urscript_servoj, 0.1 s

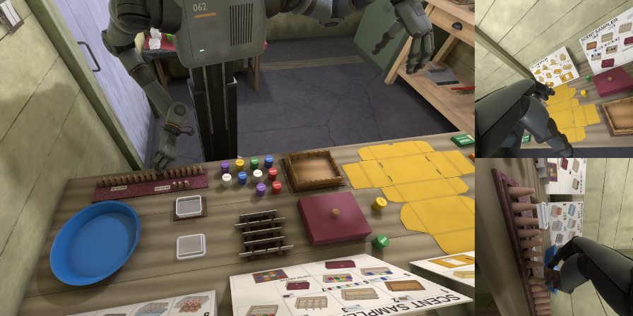R joints -53 30 -30 114 -87 -59 69, 239 -317 883, 19 -74 -64, 97 4 24, 1, tips 17 34 123, 25 59 125, 6 44 70, -13 41 63. L joints -25 60 57 126 -107 92 -167, 371 421 1226, 1 0 -100, -98 -17 -1, 96, tips 17 13 122, 29 -106 123, 6 -107 125, -18 -107 121. Torso joints 789. Base. Camera 796 -207 1551, -59 21 -78, 35 94 -1
servoj([-0.9318, 0.5252, -0.5291, 1.9903, -1.5250, -1.0240, 1.2067]) # right
rq_move(252) # right
set_thumb([0.017, 0.034, 0.123]) # right
set_index([0.025, 0.059, 0.125]) # right
set_middle([0.006, 0.044, 0.070]) # right
set_ring([-0.013, 0.041, 0.063]) # right
servoj([-0.4425, 1.0391, 0.9864, 2.2067, -1.8620, 1.6000, -2.9152]) # left
rq_move(0) # left
set_thumb([0.017, 0.013, 0.122]) # left
set_index([0.029, -0.106, 0.123]) # left
set_middle([0.006, -0.107, 0.125]) # left
set_ring([-0.018, -0.107, 0.121]) # left
set_torso([0.789])
set_base([0.000, 0.000, 0.0000])

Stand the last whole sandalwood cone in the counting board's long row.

servoj([-0.8734, 0.5185, -0.5548, 1.8591, -1.6548, -1.0810, 1.2795]) # right
rq_move(255) # right
set_thumb([0.017, 0.037, 0.123]) # right
set_index([0.024, 0.056, 0.125]) # right
set_middle([0.006, 0.044, 0.071]) # right
set_ring([-0.013, 0.040, 0.063]) # right
servoj([-0.4434, 1.0369, 0.9871, 2.2053, -1.8620, 1.5990, -2.9184]) # left
set_base([0.000, 0.000, 0.0001])
